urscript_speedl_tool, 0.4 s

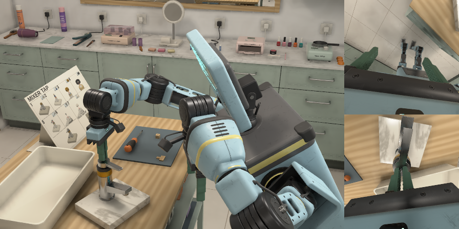R -246 760 1213, 0 100 0, -31 0 -95, 7. L 54 643 893, 0 100 0, -16 0 99, 110. Base. Camera 1825, -1 45 90, 100 1 0

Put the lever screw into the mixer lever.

speedl(in_tool([0.000, 0.000, 0.000, 0.00, 0.02, 2.01]), a=5) # right
rq_move(254) # right
speedl(in_tool([0.000, 0.000, 0.000, 0.00, 0.00, 0.00]), a=5) # left
rq_move(0) # left
set_base([0.000, 0.000, 0.000])
